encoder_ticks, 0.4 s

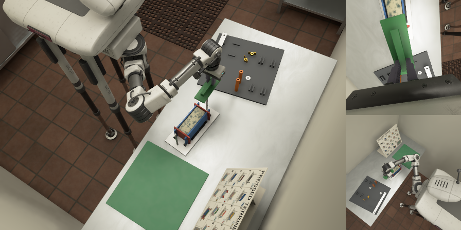R joints 53 107 -66 118 116 -102 -16, 615 65 210, 1 -1 -100, -100 5 -1, 15. Torso joints 627. Base. Camera 964 -615 1416, -30 33 -89, 85 53 -9
2653,3261,1296,3393,3363,886,1866,15,627,0,0,2048

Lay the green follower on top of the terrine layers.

2835,3253,1284,3419,3359,902,1750,9,627,0,0,2048
